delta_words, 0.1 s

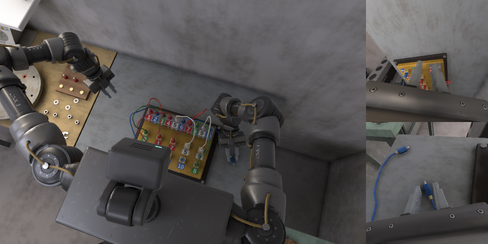R 177 1211 208, 10 69 -72, -99 0 -13, 26. L -353 1041 464, 23 95 -21, 69 0 73, 21. Base. Camera 1238, -4 95 30, 100 4 0

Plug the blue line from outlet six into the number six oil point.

R down 11 near 2 tipaway 0 L away 1 B500500500
